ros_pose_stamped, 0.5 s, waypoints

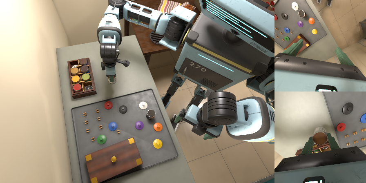R 358 -443 155, 0 0 -100, 80 60 0, 46. L 480 20 356, 0 -1 -100, 0 100 -1, 110. Base. Camera 739 -117 946, -42 -17 -89, -51 86 8
right_pose: {position: {x: 0.3585, y: -0.4429, z: 0.1549}, orientation: {x: -0.444, y: -0.896, z: -0.002, w: 0.000}}
right_gripper: {position: 0.0465}
left_pose: {position: {x: 0.4802, y: 0.0204, z: 0.3559}, orientation: {x: -0.001, y: 1.000, z: -0.003, w: 0.001}}
left_gripper: {position: 0.1100}
base: {forward: 0.0000, left: 0.0000, turn_left: 0.000}

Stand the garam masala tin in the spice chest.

right_pose: {position: {x: 0.3662, y: -0.6366, z: 0.1554}, orientation: {x: -0.388, y: -0.922, z: 0.002, w: -0.002}}
right_gripper: {position: 0.0365}
